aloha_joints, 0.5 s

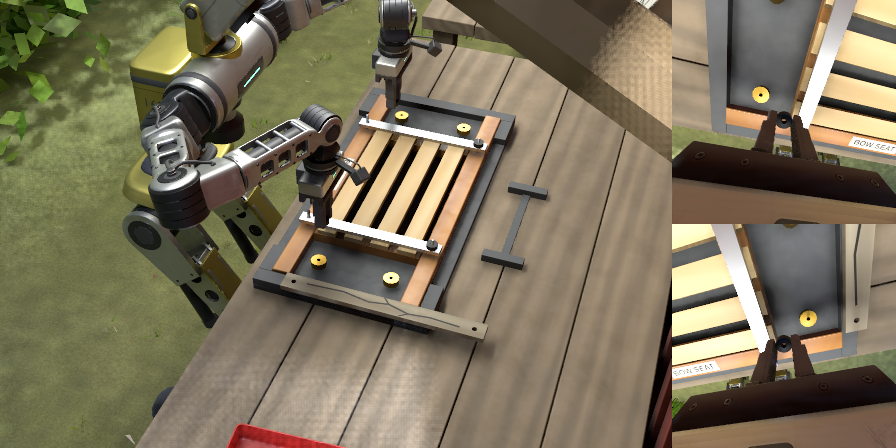R joints 116 58 -103 124 -74 90 -115, 349 -214 947, 1 0 -100, 0 -100 0, 21. L joints 103 56 -88 124 103 -97 69, 349 202 948, 1 1 -100, 0 -100 -1, 21. Torso joints 322. Base. Camera 874 -1475 2130, -28 70 -66, 93 36 -1
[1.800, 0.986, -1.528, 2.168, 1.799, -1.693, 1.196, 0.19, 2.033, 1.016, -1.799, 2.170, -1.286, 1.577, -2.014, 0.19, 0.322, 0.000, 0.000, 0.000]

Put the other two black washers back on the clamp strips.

[1.806, 0.909, -1.526, 2.328, 1.833, -1.639, 1.430, 0.00, 2.042, 0.950, -1.784, 2.337, -1.255, 1.512, -1.792, 0.00, 0.322, 0.000, 0.000, 0.000]
